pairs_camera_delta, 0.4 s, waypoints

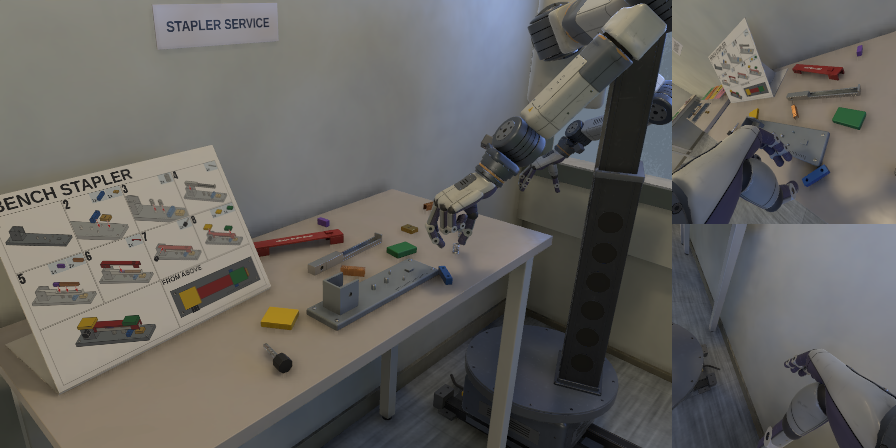R 710 -124 1961, 0 93 38, -98 -7 16, 96, tips 15 -12 123, 21 106 124, 4 106 125, -13 107 122, -28 104 102. L 225 29 1100, 0 92 38, 100 -3 9, 28, tips 15 -25 124, 24 -68 126, 6 -68 125, -10 -40 66, -21 -39 59. Base. Camera 1339, 0 -93 -38

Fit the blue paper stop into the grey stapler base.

R: position x=+0 y=+0 z=+0 | L: position x=+4 y=+79 z=+32 rotation rx=-0.5 ry=-0.5 rz=-0.2 grip=+1 thumb thumb_x=+0 thumb_y=+1 thumb_z=+0 index index_x=+0 index_y=+0 index_z=+0 middle middle_x=+0 middle_y=+0 middle_z=+0 ring ring_x=-1 ring_y=+0 ring_z=+0 little little_x=-1 little_y=+0 little_z=+0 | base forward=+0 left=+0 turn_left=+0.0
